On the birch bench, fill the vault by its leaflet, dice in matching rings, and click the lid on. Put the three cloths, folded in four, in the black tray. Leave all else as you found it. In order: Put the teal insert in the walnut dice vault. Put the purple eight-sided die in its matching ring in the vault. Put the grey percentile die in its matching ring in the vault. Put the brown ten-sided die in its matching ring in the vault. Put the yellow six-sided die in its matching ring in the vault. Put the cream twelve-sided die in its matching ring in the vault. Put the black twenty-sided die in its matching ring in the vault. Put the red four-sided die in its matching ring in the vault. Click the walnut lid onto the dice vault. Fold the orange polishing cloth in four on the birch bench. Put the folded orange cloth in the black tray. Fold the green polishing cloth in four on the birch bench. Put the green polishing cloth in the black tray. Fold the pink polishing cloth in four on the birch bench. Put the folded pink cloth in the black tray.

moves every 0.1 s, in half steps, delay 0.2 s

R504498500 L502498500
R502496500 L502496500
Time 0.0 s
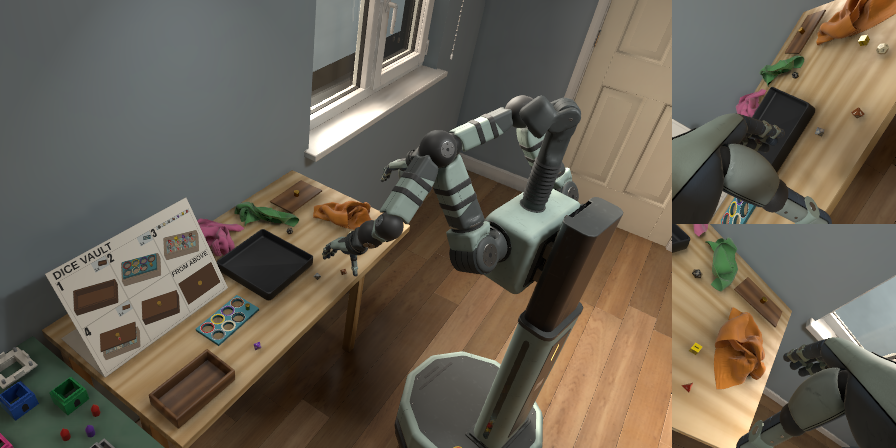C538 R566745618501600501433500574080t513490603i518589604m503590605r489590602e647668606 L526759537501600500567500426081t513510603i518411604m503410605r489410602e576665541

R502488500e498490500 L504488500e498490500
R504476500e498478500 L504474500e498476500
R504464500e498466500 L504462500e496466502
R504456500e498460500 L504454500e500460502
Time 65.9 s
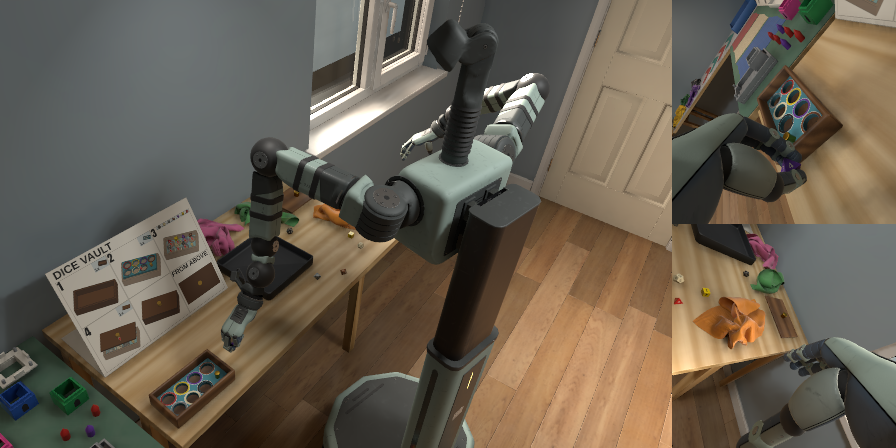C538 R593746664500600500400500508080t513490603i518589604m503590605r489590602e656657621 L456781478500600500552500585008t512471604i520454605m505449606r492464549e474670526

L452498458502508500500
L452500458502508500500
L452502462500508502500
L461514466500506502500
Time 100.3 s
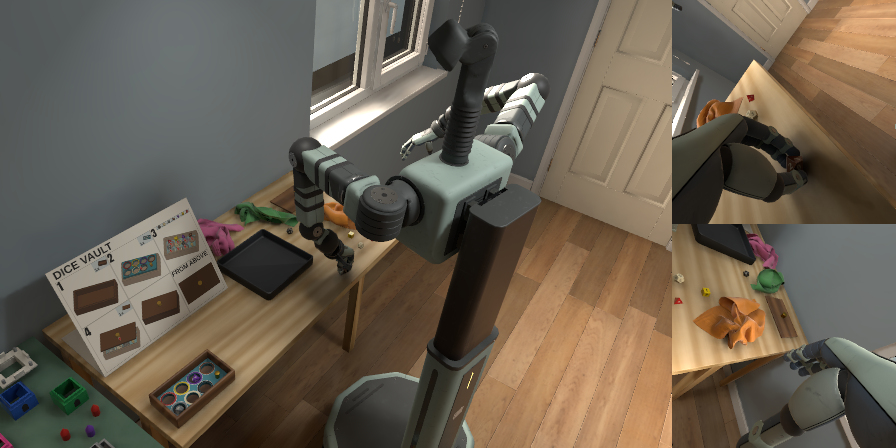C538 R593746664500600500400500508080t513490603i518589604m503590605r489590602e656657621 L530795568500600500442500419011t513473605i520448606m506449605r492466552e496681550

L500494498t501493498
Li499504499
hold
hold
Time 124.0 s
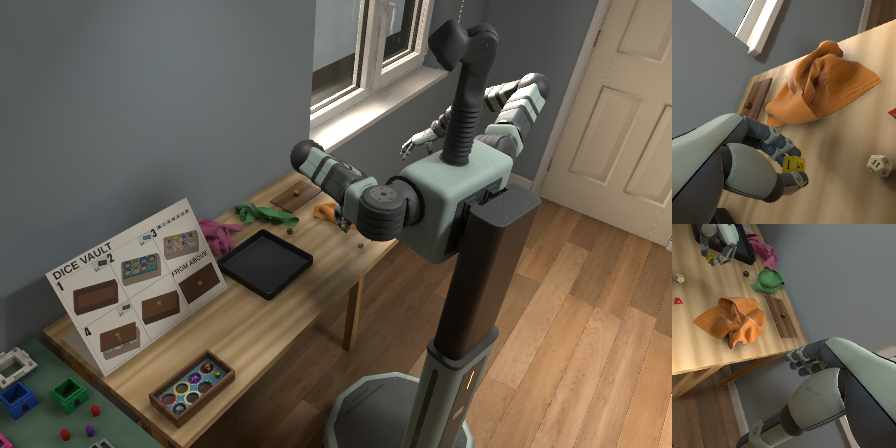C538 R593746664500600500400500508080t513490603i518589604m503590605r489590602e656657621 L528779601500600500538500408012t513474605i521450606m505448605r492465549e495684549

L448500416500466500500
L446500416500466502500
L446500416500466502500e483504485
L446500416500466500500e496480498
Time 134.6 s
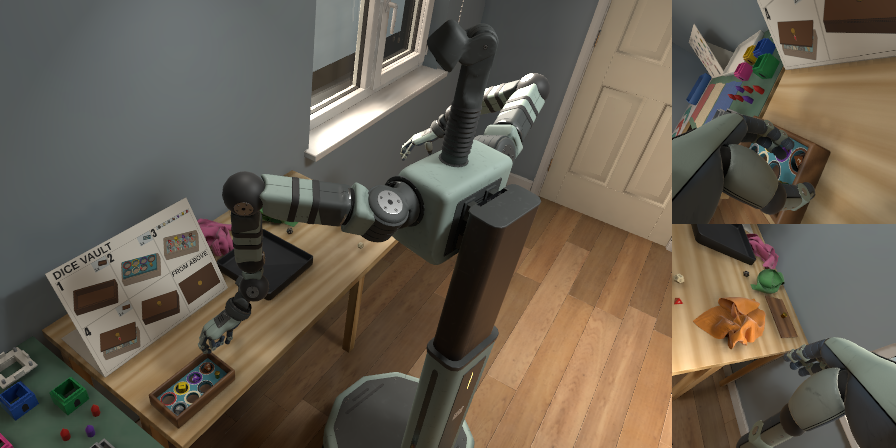C538 R593746664500600500400500508080t513490603i518589604m503590605r489590602e656657621 L448781479500600500588500547038t513486604i520435605m505435605r492466555e466666483

L557498570500534498500
L557498570500534498500
L557498568500534500500
L557498568502532500500
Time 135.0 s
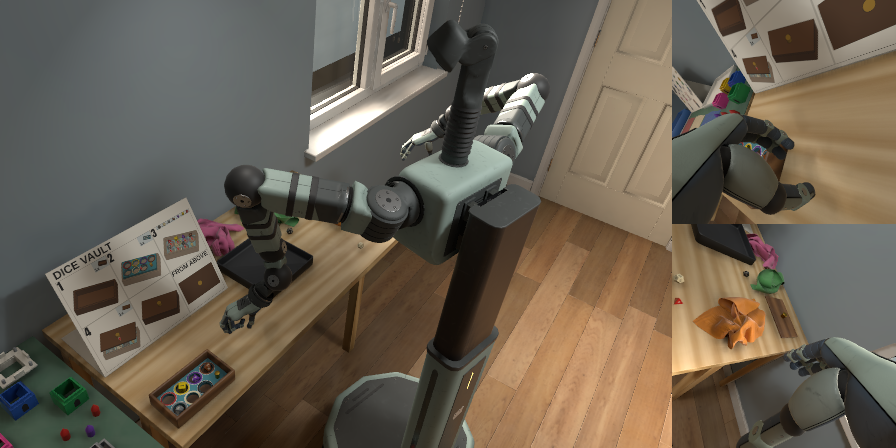C538 R593746664500600500400500508080t513490603i518589604m503590605r489590602e656657621 L460781495500600499597500524038t513486604i520435605m505435605r492466555e465668494

L557500570502532500500
L557500570500534500500
L557498570500534500500
L557498568500532500500
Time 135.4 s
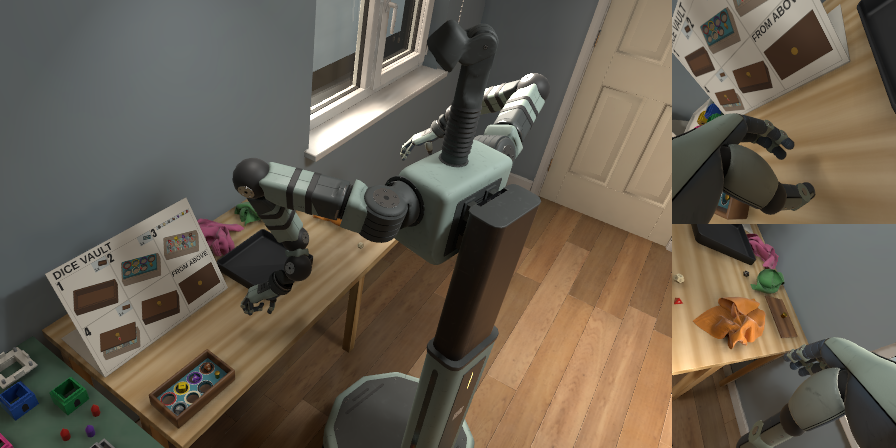C538 R593746664500600500400500508080t513490603i518589604m503590605r489590602e656657621 L472780509500600500600500499038t513486604i520435605m505435605r492466555e468674511

L557498568500532500500e562520605
L557498568500534500500e583504613
L557498568500534500500e590492604
L557498568500534500500e581488581
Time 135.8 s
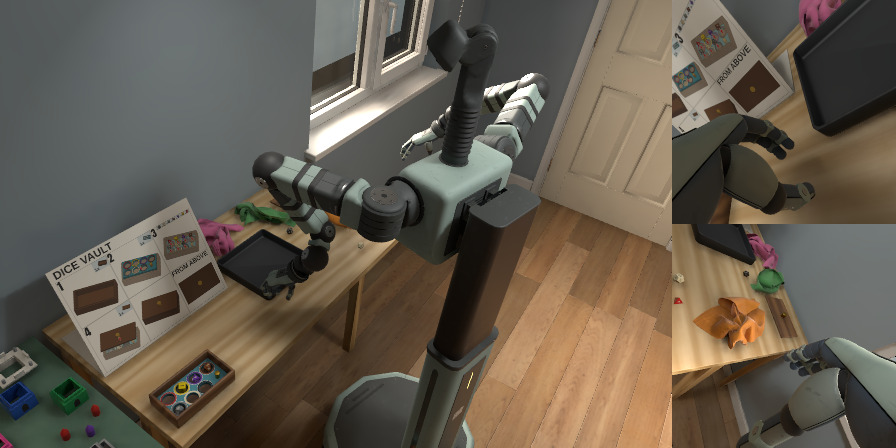C538 R593746664500600500400500508080t513490603i518589604m503590605r489590602e656657621 L484780525500600500597499475038t513486604i520435605m505435605r492466555e478681532

L557498568500532500500
L555496566502532500500
L555496566502534500500
L557498566500534500500e514486509
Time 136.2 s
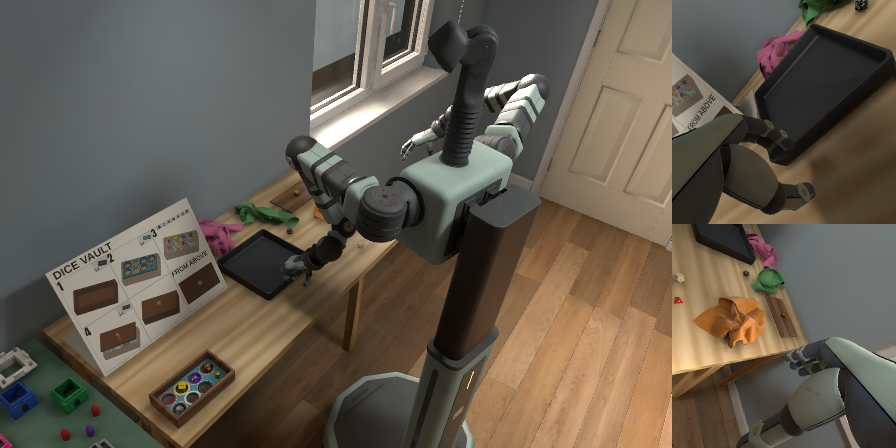C538 R593746664500600500400500508080t513490603i518589604m503590605r489590602e656657620 L496780540500600499588499452038t513486604i520435605m505435605r492466555e495679550

L557498568500534500500
L555498568500534500500
L557498568500534500500
L557496568500532500500
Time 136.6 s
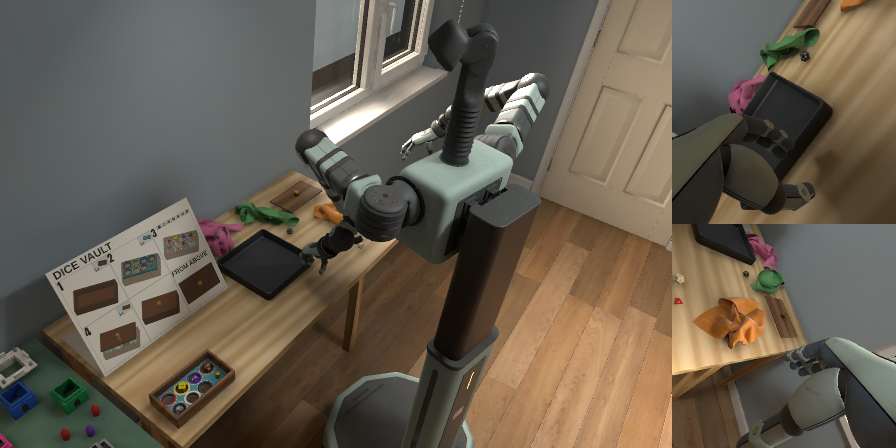C538 R593746664500600500400500508080t513490603i518589604m503590605r489590602e656657621 L508779554500600499573499432038t513486604i520435605m505435605r492466555e500676553

L557496568502532498500e498490500
L557498566502534498500e484498491
L553498566500534500500
L553496566500534500500
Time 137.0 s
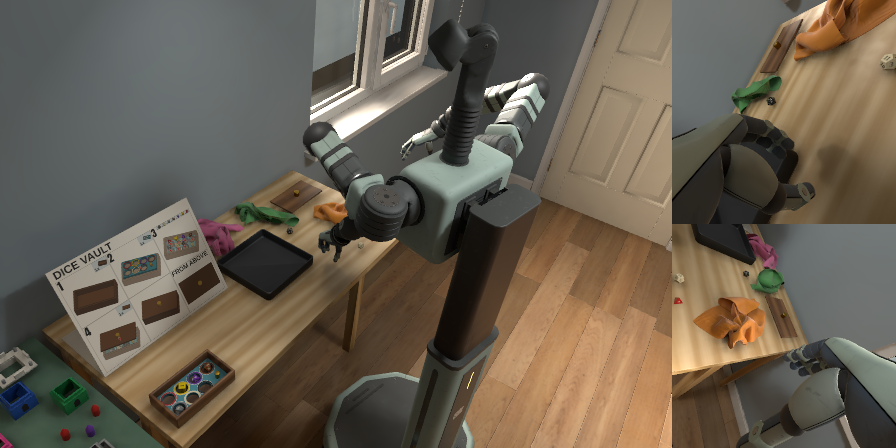C538 R593746664500600500400500508080t513490603i518589604m503590605r489590602e656657621 L520779569500600499555499416038t513486604i520435605m505435605r492466555e503673555

L557496568500534500500e502502502
L557498568500534500500e500510502
L555504564500532498500e502518504
L550520558500524498500e504540504
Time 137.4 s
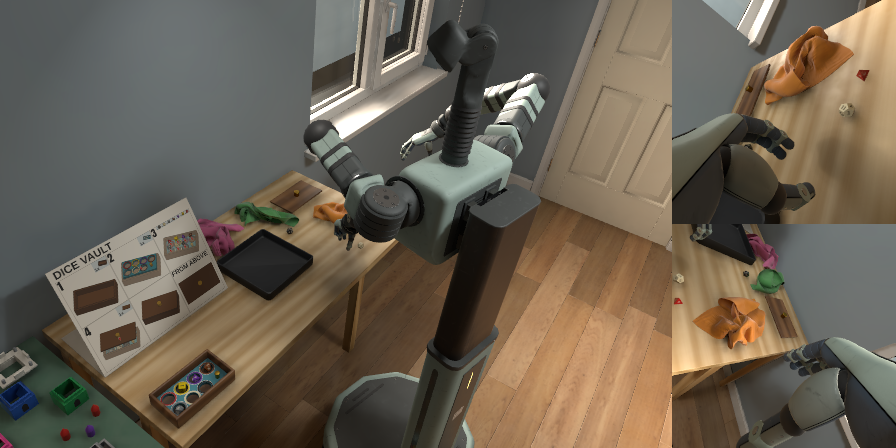C538 R593746664500600500400500508080t513490603i518589604m503590605r489590602e656657621 L532779584500600499532500405038t513486604i520435605m505435605r492466555e504672555

L542536550500516500500e500564504
L529542535e504566502
L517536521e504552500
L508520508e508526502
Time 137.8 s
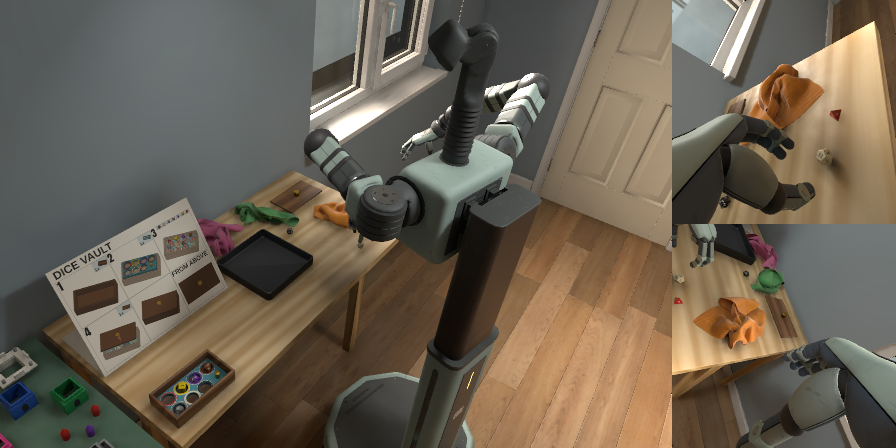C538 R593746664500600500400500508080t513490603i518589604m503590605r489590602e656657621 L542783598500600499515499401038t513486604i520435605m505435605r492466555e505680556

L504506500
hold
hold
hold
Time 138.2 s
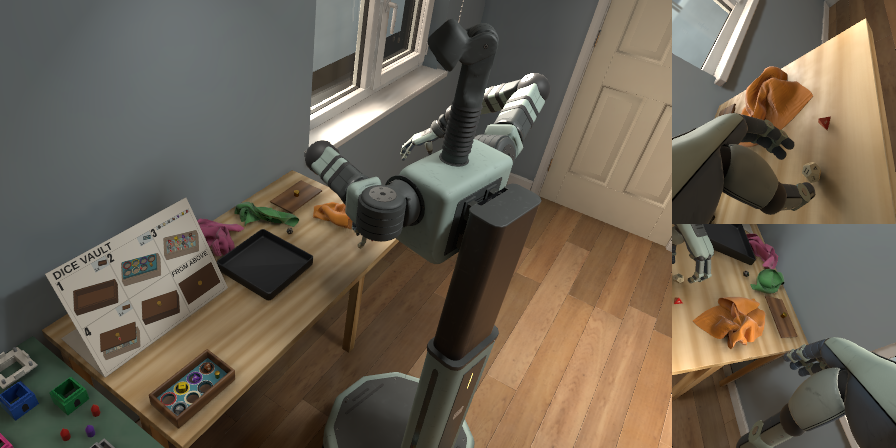C538 R593746664500600500400500508080t513490603i518589604m503590605r489590602e656657621 L545788601500600499514499401038t513486604i520435605m505435605r492466555e506686556

hold
L498498496
hold
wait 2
L500502496502502500500
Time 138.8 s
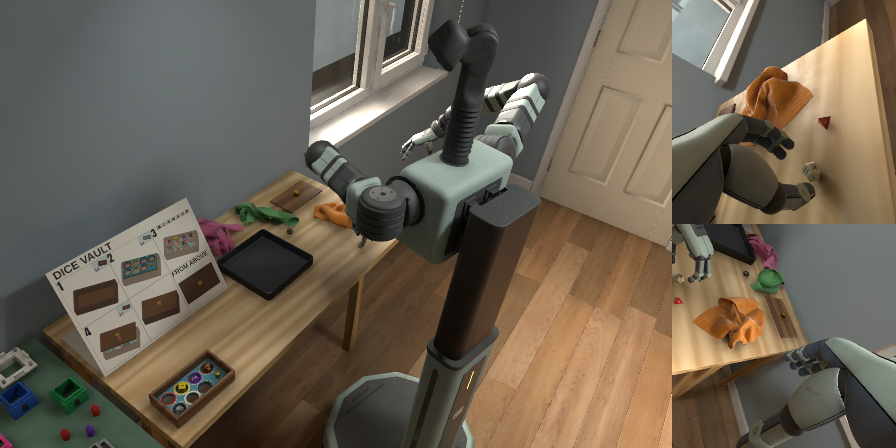C538 R593746664500600500400500508080t513490603i518589604m503590605r489590602e656657621 L545788601500600499514499401038t513486604i520435605m505435605r492466555e506686556

L500506496
L500508496
L500510498500502500500
L500510498
L500510498
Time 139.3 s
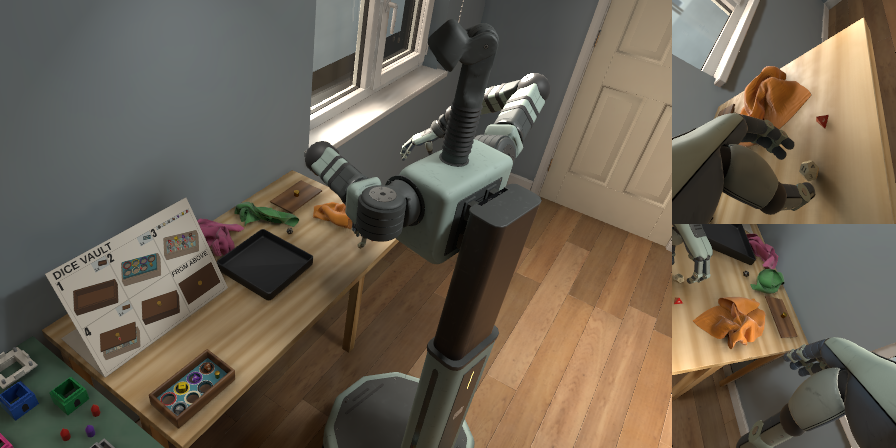C538 R593746664500600500400500508080t513490603i518589604m503590605r489590602e656657621 L545789600500600500513500401038t513486604i520435605m505435605r492466555e506687556

L502510498
L502510498e496516496
L500508496e490518492
L498508498502500500500e488520491
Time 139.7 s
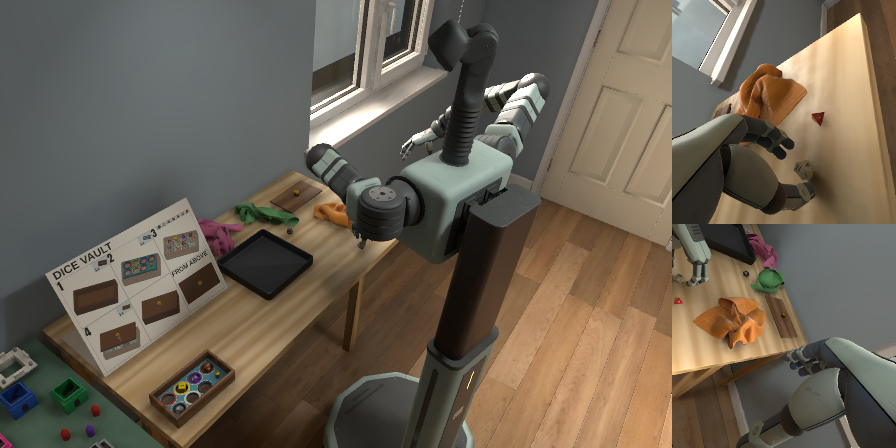C538 R593746664500600500400500508080t513490603i518589604m503590605r489590602e656657621 L545792601500600500512500401038t513486604i520435605m505435605r492466555e507689556

L498508498e494514494
L500506498e496510496
L502504498e498506498
L502504496e502506500
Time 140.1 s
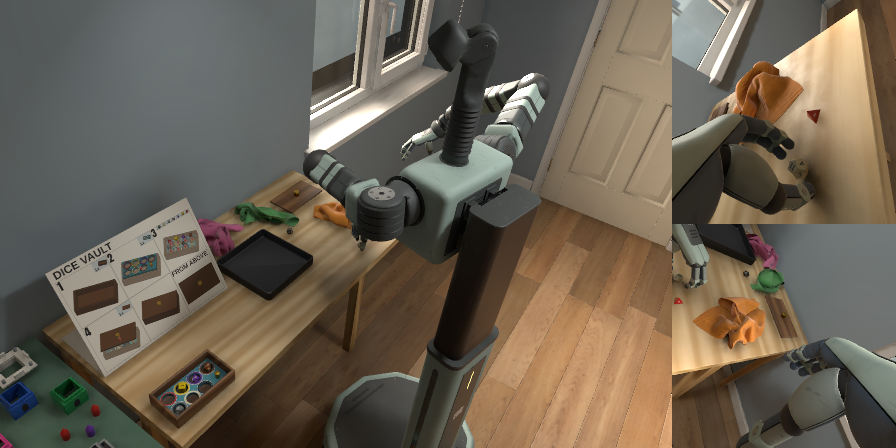C538 R593746664500600500400500508080t513490603i518589604m503590605r489590602e656657621 L545794601500600500512500401038t513486604i520435605m505435605r492466555e505692554

L500504496
L500504498
L500504498
hold
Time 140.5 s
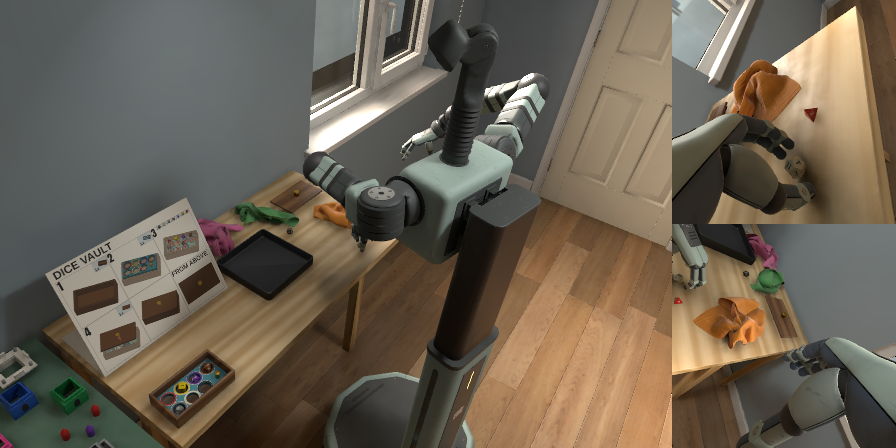C538 R593746664500600500400500508080t513490603i518589604m503590605r489590602e656657621 L545795600500600500512500401038t513486604i520435605m505435605r492466555e505694554

L500502498
L500504498
L500504496
L500498496
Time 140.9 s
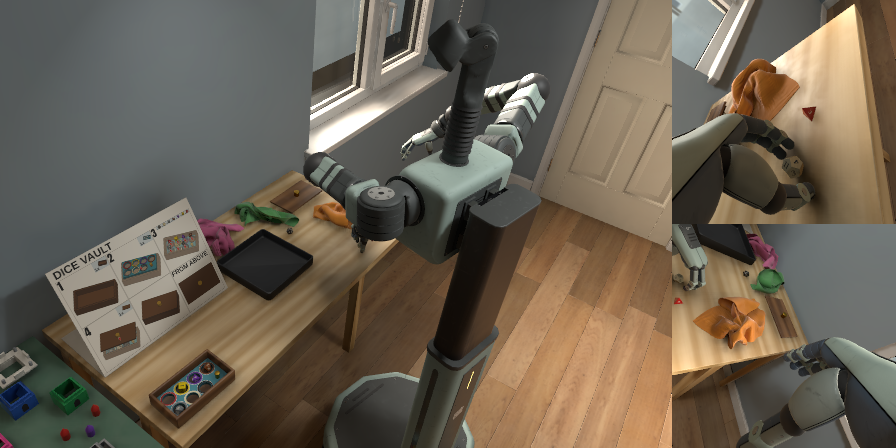C538 R593746664500600500400500508080t513490603i518589604m503590605r489590602e656657621 L545796601500600500512500401038t513486604i520435605m505435605r492466555e505694554

Lm501500500
hold
hold
hold
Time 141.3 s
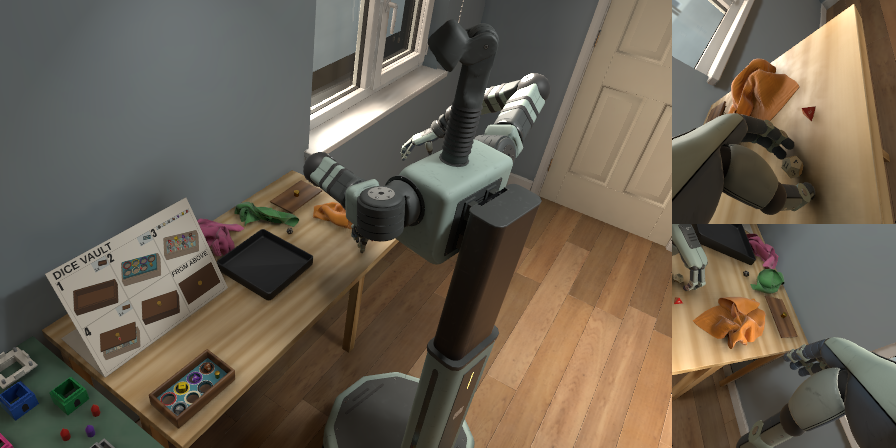C538 R593746664500600500400500508080t513490603i518589604m503590605r489590602e656657621 L545796600500600500512500401039t513486604i520435605m505435605r492466555e505694554

hold
L500498498t500497500i500503500m500503500
L500496498t500495500i500505500m500505500
hold
Lt500496500i500505500m500505500
Lt500497500i500505500m500505500
Lt500497500i500505500m500505500
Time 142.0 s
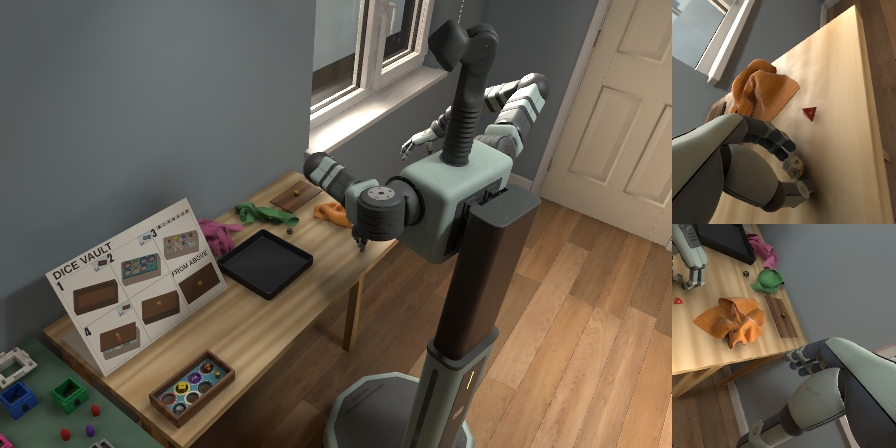C538 R593746664500600500400500508080t513490603i518589604m503590605r489590602e656657621 L545795600500600500512500401031t513482604i520439605m506439605r492466555e505694554

Lt500497500i500505500m500505500
Lt500496500i500505500m500505500
Li500505500m500505500
Lt500501500i499505500m500501500
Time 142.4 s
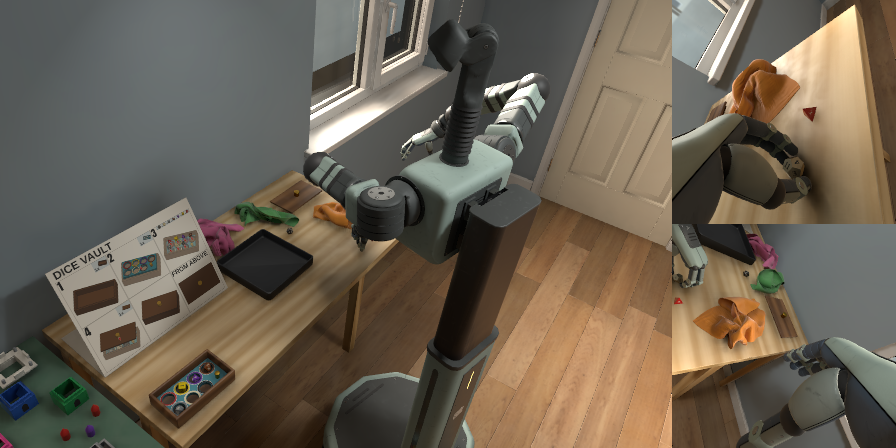C538 R593746664500600500400500508080t513490603i518589604m503590605r489590602e656657621 L545795600500600500512500401022t513479604i520445605m506445605r492466555e505694554

Lt500498500i499501500m499501500
Lt500493498i499501499m499503498r500500499
L498498498t500493499r500500497
L498494498m500503499
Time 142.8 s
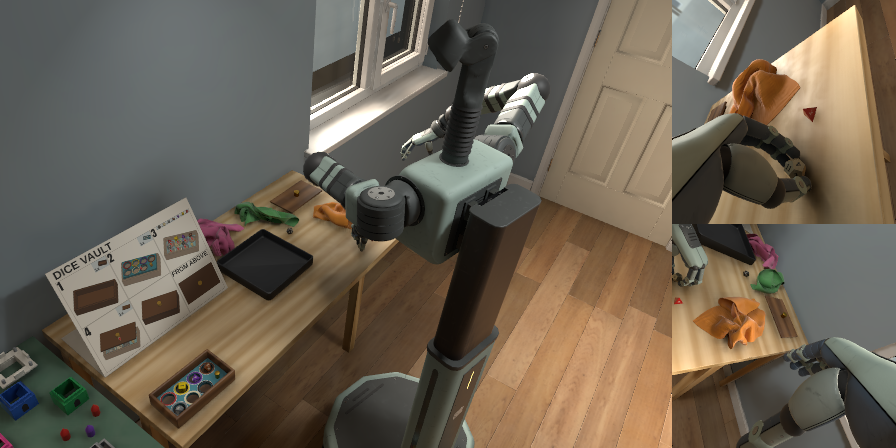C538 R593746664500600500400500508080t513490603i518589604m503590605r489590602e656657621 L545795601500600500512500401019t513479605i520449606m506448606r492466555e505694554

L500488498i500503499
L502486496r500499498
L500488496m500503499
L500492498t500495499
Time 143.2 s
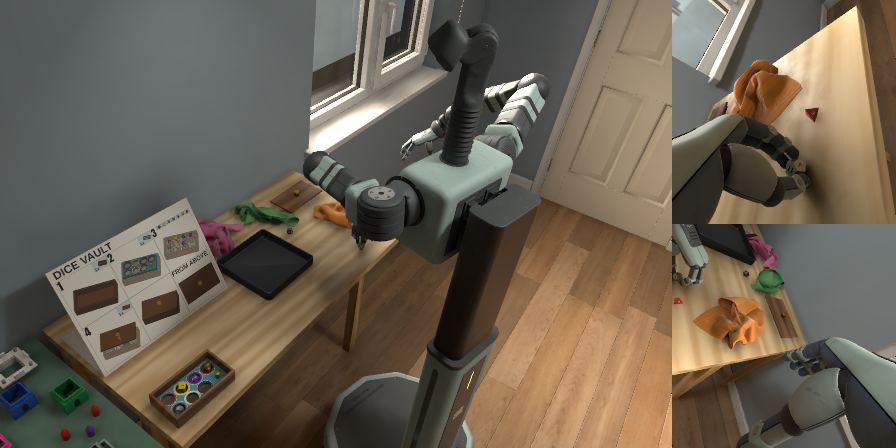C538 R593746664500600500400500508080t513490603i518589604m503590605r489590602e656657621 L545794601500600500512500401016t513477604i520448605m505448605r492466552e505693554

L500496498i500502500r500499499
hold
Lt500494499m500504499r500500499
L500496498
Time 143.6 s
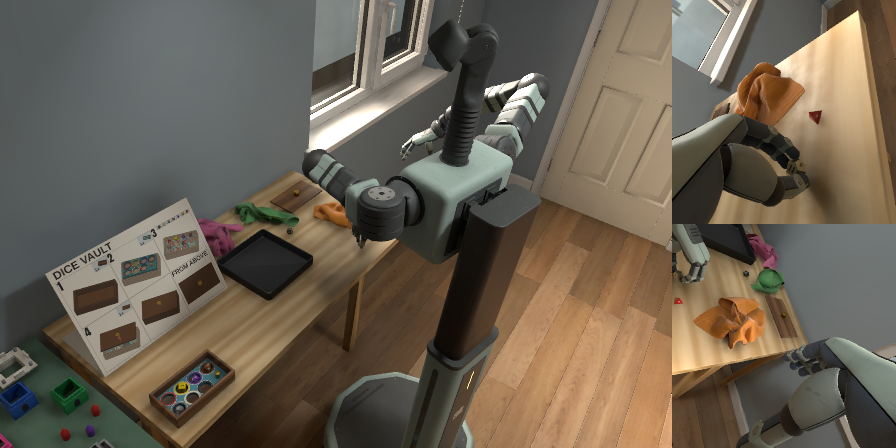C538 R593746664500600500400500508080t513490603i518589604m503590605r489590602e656657621 L545793600500600500512500401015t513476604i520449605m505449605r492465551e504692554

L498478496
L496456490t500494498r500500499
L489440482500496500500i499502499
L481438471500492500500
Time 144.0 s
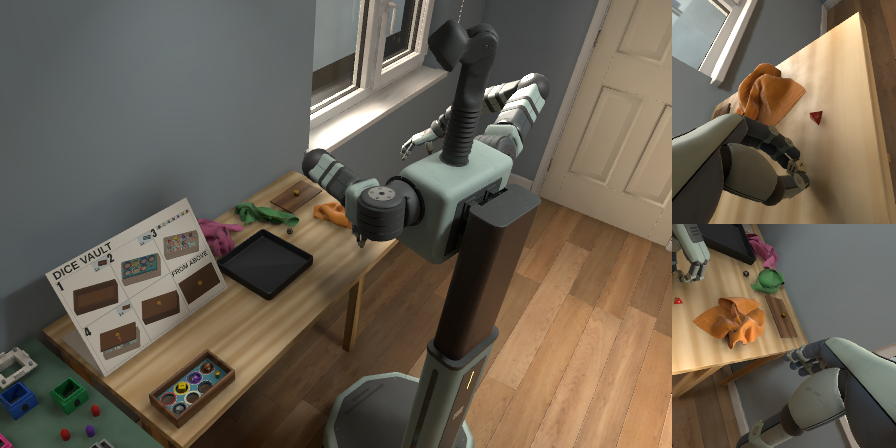C538 R593746664500600500400500508080t513490603i518589604m503590605r489590602e656657621 L545791600500600500512500401014t513476605i520450605m505449606r492465550e504691554

L468456451500482500500t500493498m500505498
L457480436500472500500i500502500
L451496428500468500500r499499499e463516478
L447500424500468500500
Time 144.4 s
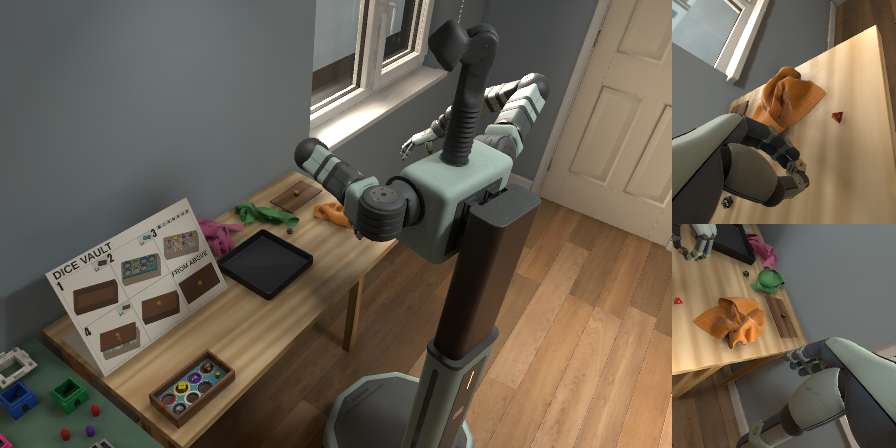C538 R593746664500600500400500508080t513490603i518589604m503590605r489590602e656657621 L540780594500600500519500402014t513476604i520450605m505449606r492465549e498683552

L447500422500466500500
L449500424500466500500
L449500424500466500500e494512494
L449500424500466500500e515492513
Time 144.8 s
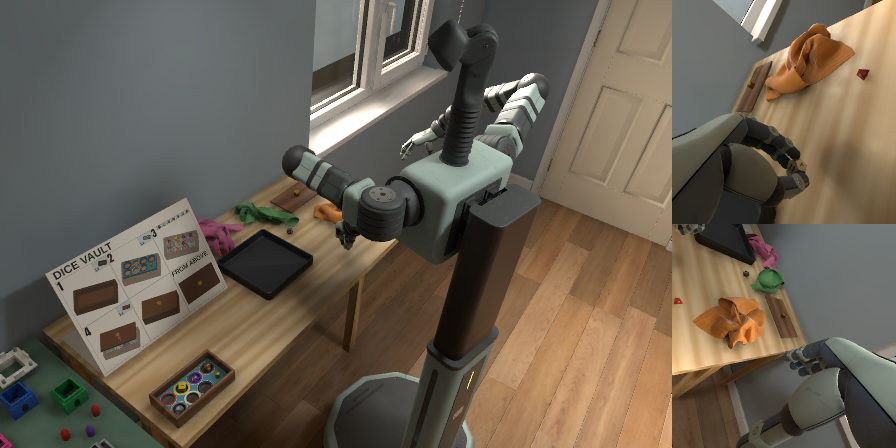C538 R593746664500600500400500508080t513490603i518589604m503590605r489590602e656657621 L529779579501600501541500409014t513476604i520450605m506449606r491464548e491686546

L449500426500466500500e531476529
L449500426500466502500e546474538
L447500424498466502500e554476536
L447500424498466502500e549484534
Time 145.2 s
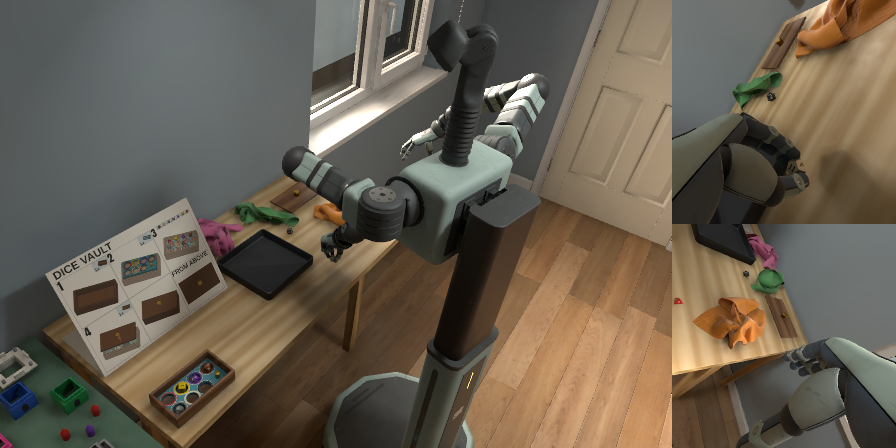C538 R593746664500600500400500508080t513490603i518589604m503590605r489590602e656657621 L519779564501600501562500422014t513476604i520450605m506449606r491464548e493685548

L447500422500466500500e551490530
L447498424500466500500e535496519
L447498424500466500500e508508502
L447500422500466500500e502512500
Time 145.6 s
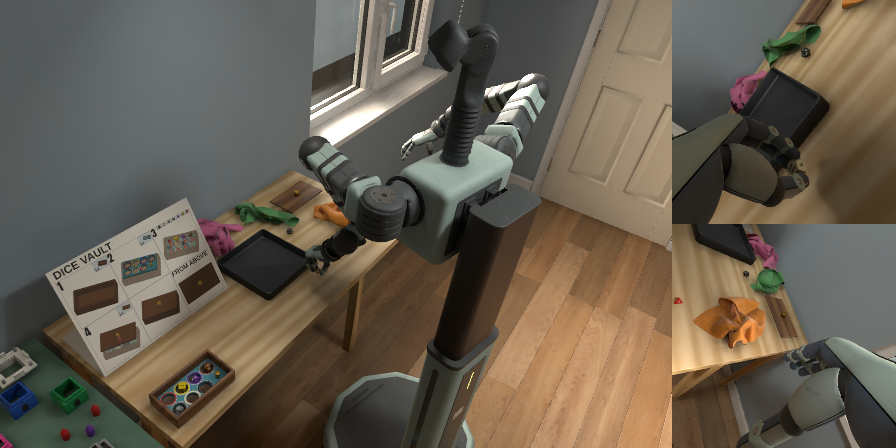C538 R593746664500600500400500508080t513490603i518589604m503590605r489590602e656657621 L507780548501600500579500439014t513476604i520450605m506449606r491464548e503682555

L447500422500466502500
L449500424500466502500
L449498424500466500500
L449500422500466500500
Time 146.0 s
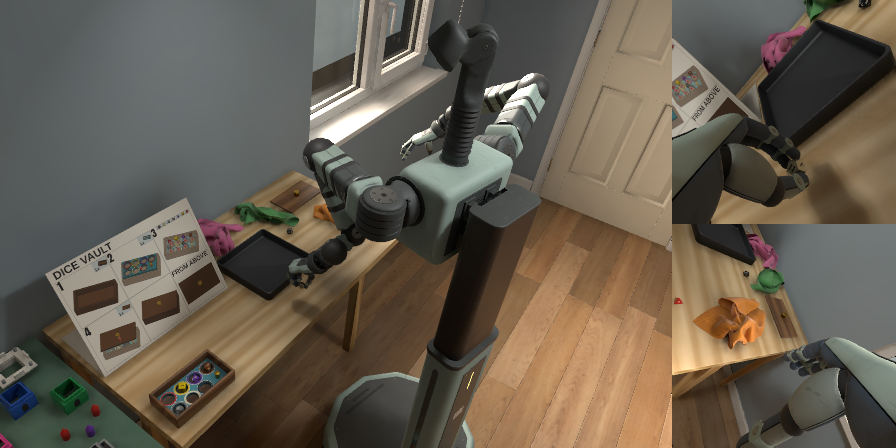C538 R593746664500600500400500508080t513490603i518589604m503590605r489590602e656657621 L496779532500600500592500461014t513476604i520450605m506449606r491464548e504685555

L447500422500466500500
L449500422498466500500
L449498424500466500500
L449498424500468500500
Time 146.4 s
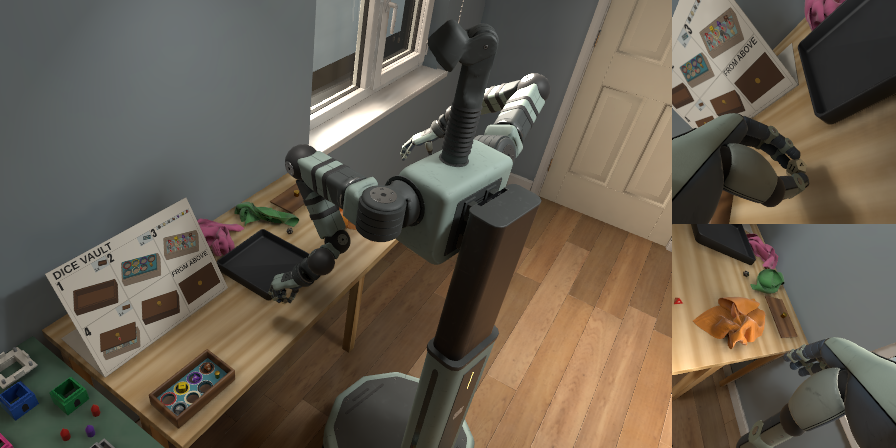C538 R593746664500600500400500508080t513490603i518589604m503590605r489590602e656657621 L484779516500600500599500485014t513476604i520450605m506449606r491464548e491685547

L449500424500468500500
L449500424500466500500
L449498424500466498500
L449498424500466498500
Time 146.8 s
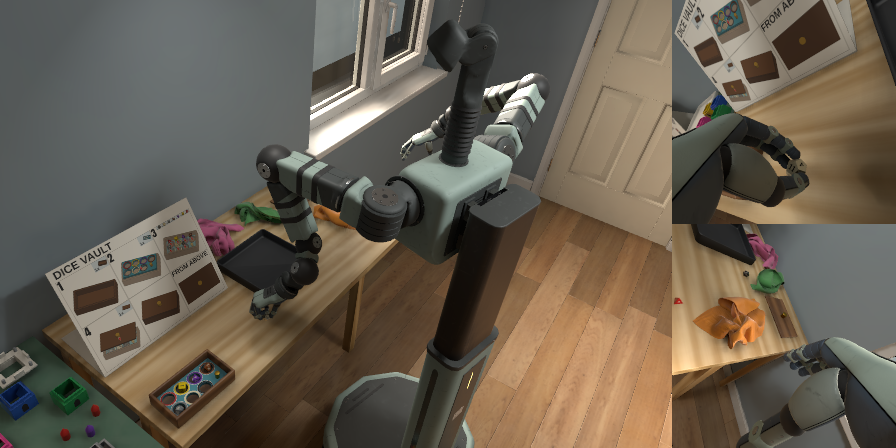C538 R593746664500600500400500508080t513490603i518589604m503590605r489590602e656657621 L473779501500600500600500509014t513476604i520450605m506449606r491464548e476676529

L449500424500468500500
L449500424500468500500
L449498424500466500500
L449498424500466500500
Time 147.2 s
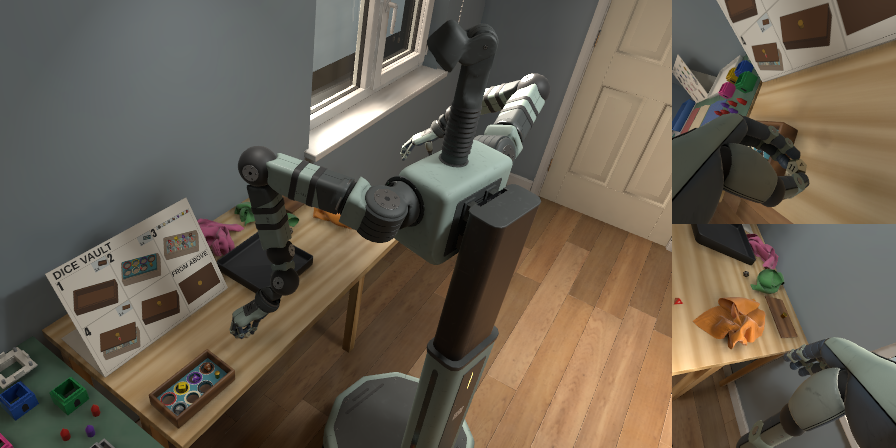C538 R593746664500600500400500508080t513490603i518589604m503590605r489590602e656657621 L462779485500600500594500534014t513476604i520450605m506449606r491464548e469669513

L447498424500466500500
L447498424500466500500
L449498426500466500500
L449500426498468500500
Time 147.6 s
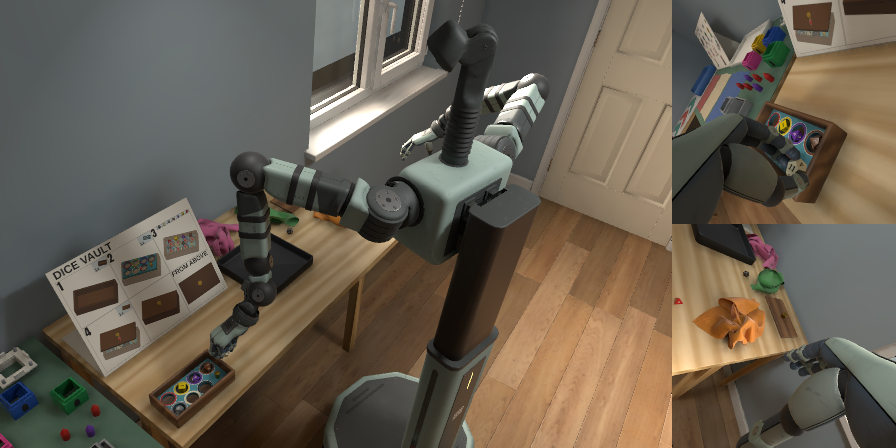C538 R593746664500600500400500508080t513490603i518589604m503590605r489590602e656657621 L451779469500600500583500556014t513476604i520450605m506449606r491464548e467665501

L451508430498472500500
L457518436500476500500
L472530455500484500500
L485534477
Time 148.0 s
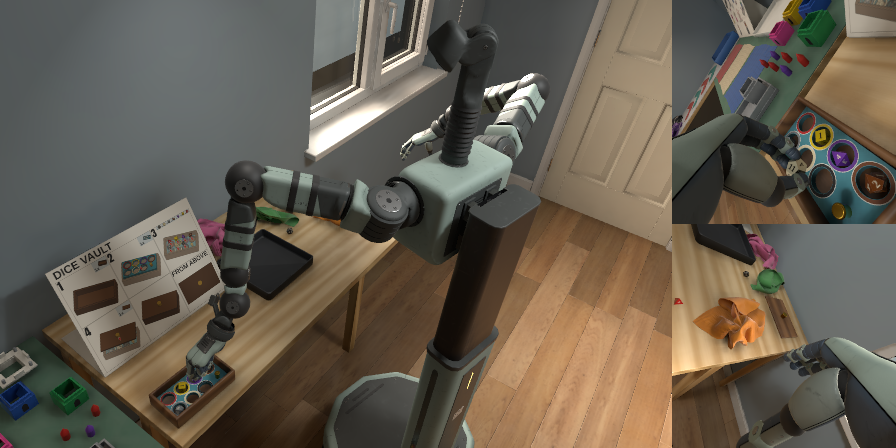C538 R593746664500600500400500508080t513490603i518589604m503590605r489590602e656657621 L440780454500600500568500573014t513476604i520450605m506449606r491464548e466667493

L496520490
hold
hold
L502500500
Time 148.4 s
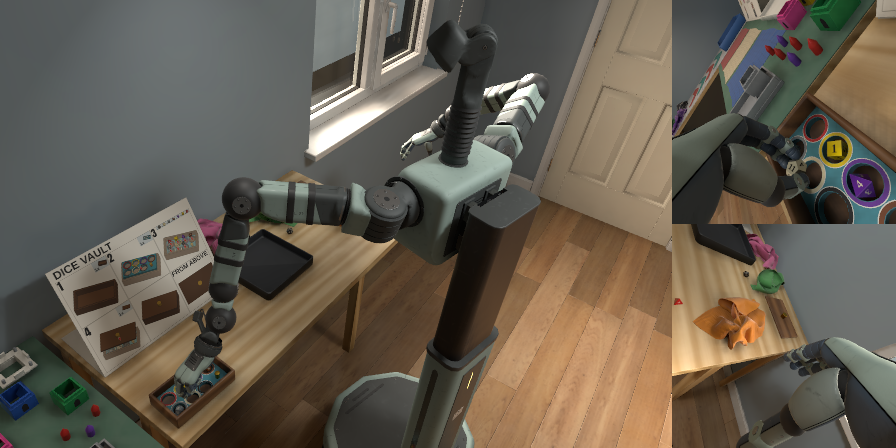C538 R592746663500600500400500508080t513490603i518589604m503590605r489590602e656657621 L435786448501600500562500578014t513476604i520450605m506449606r491464548e465673489

L502500500
L502502498
L502504498
L502508498502500502500
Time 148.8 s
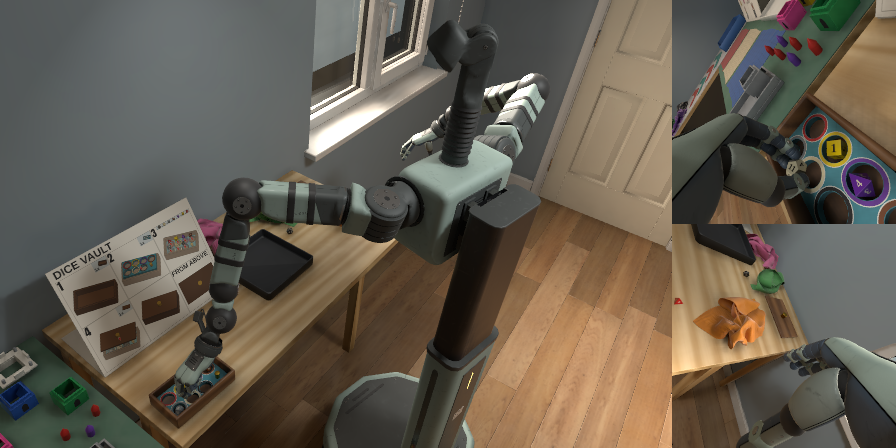C538 R593746664500600500400500508080t513490603i518589604m503590605r489590602e656657621 L436786448500600499563500578014t513476604i520450605m506449606r491464548e465673489

L502508498
L502508498
L500508498
L500506500
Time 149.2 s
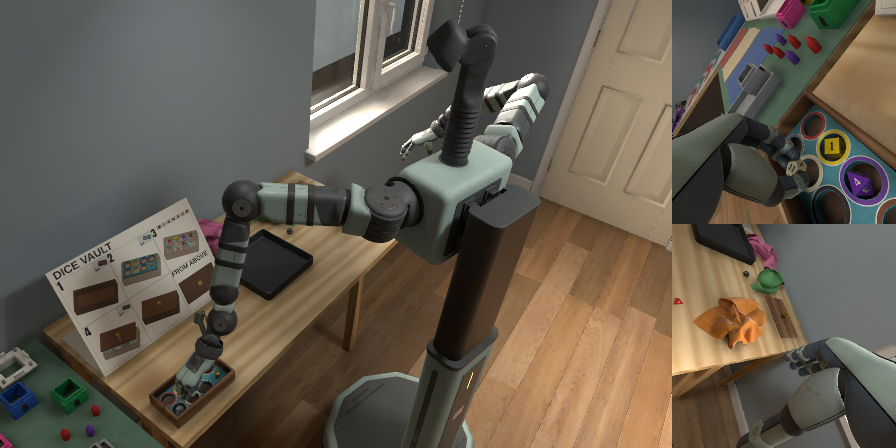C538 R592746664500600500400500508080t513490603i518589604m503590605r489590602e656657621 L436788448500600500563500578014t513476604i520450605m506449606r491464548e465675488

L502506500
hold
L502504498
hold
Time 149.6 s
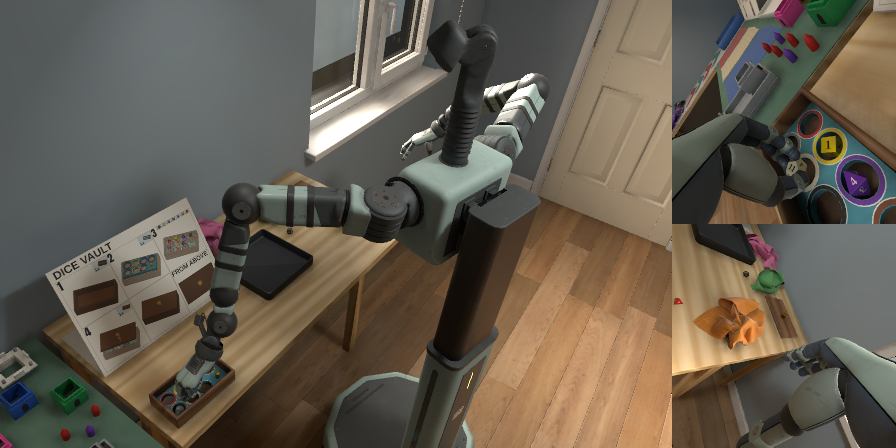C538 R592746664500600500400500508080t513490603i518589604m503590605r489590602e656657621 L436789448500600500563500578014t513476604i520450605m506449606r491464548e465676488

L500504498
L500504500
L502504500
L502504500
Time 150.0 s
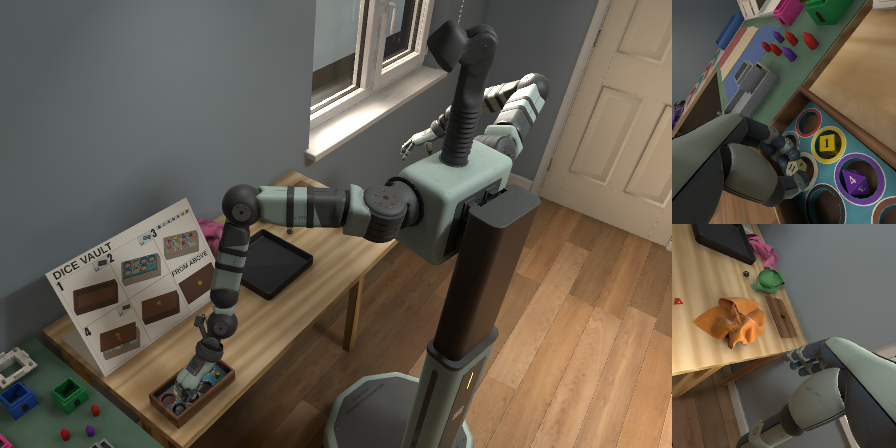C538 R593746664500600500400500508080t513490603i518589604m503590605r489590602e656657621 L436790448500600500563500578014t513476604i520450605m506449606r491464548e465677488

L502504498
L502504498
hold
L500502498
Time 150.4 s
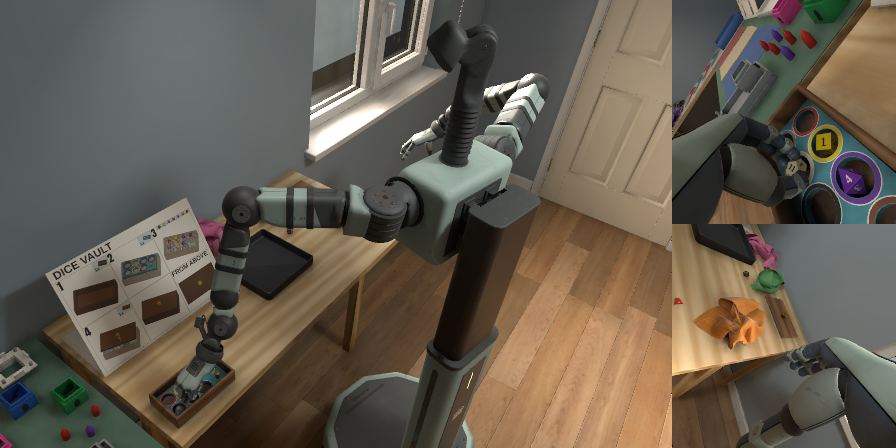C538 R593746664500600500400500508080t513490603i518589604m503590605r489590602e656657621 L436791448500600500563500578014t513476604i520450605m506449606r491464548e465678488

L500504498t499494499m499506497
hold
L502500500
hold
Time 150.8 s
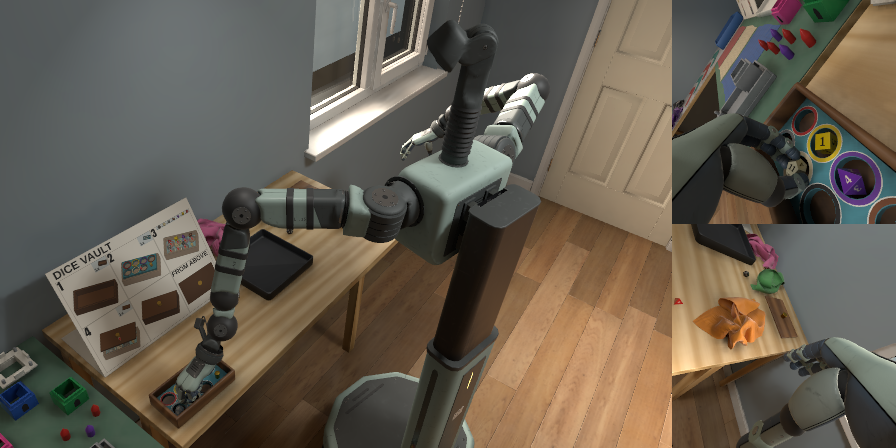C538 R593746664500600500400500508080t513490603i518589604m503590605r489590602e656657621 L435792448500600500563500578014t513476604i520450605m505449605r491464548e465679488

hold
hold
hold
hold
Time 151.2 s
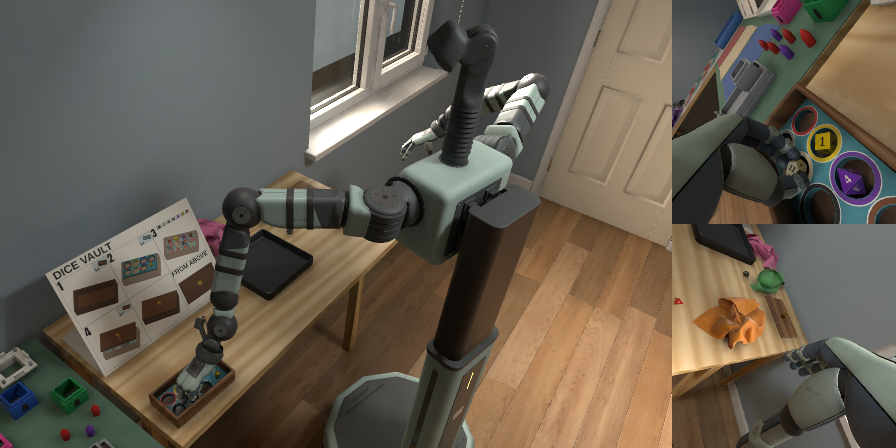C538 R593746664500600500400500508080t513490603i518589604m503590605r489590602e656657621 L436792448500600500563500578014t513476604i520450605m505449605r491464548e465679488

Lt500495499m500504499
L502498498t500498500i500501500m500501500
Lt500501500i500499500m500499500
hold
Lt500501500i500498500
Lt500501500m500499500
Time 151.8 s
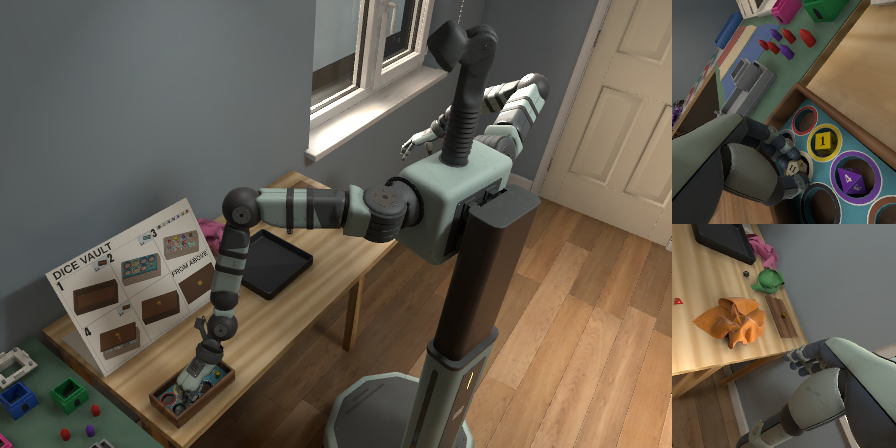C538 R593746664500600500400500508080t513490603i518589604m503590605r489590602e656657621 L436792448500600500563500578015t513477605i520450605m505448606r491464548e465679488

Lt500503500i500497500m500497500
Lt500504500i500496500m500496500
Lt500502500i500495500m500496500r500501503
Lt500499500i500496500r500502505
